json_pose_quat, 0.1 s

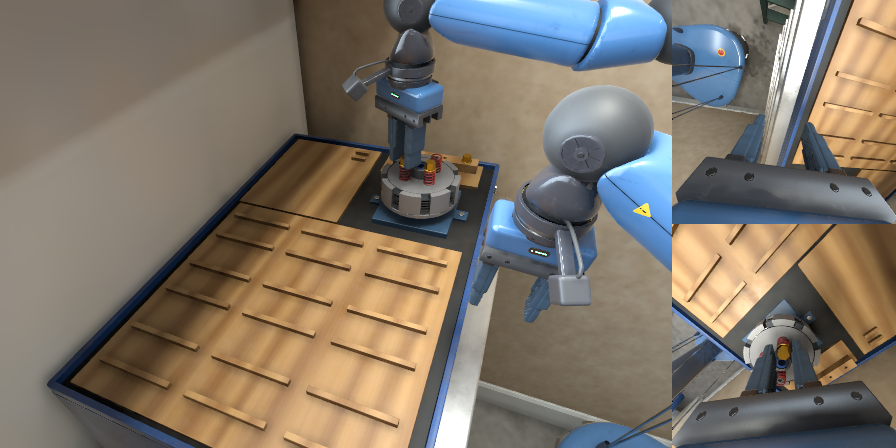R 648 13 118, 0 0 -100, 94 -35 0, 25. L 426 189 81, 13 -1 -99, 96 25 13, 52. Base. Camera 384 557 476, 47 -61 -64, -82 -57 -6
{"right": {"position": [0.648, 0.013, 0.118], "rotation": [0.001, -0.820, -0.572, 0.000], "gripper": 0.025}, "left": {"position": [0.426, 0.189, 0.081], "rotation": [0.057, 0.611, 0.789, 0.036], "gripper": 0.052}, "base": [0.000, 0.000, 0.000]}

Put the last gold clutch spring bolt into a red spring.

{"right": {"position": [0.648, 0.013, 0.120]}}
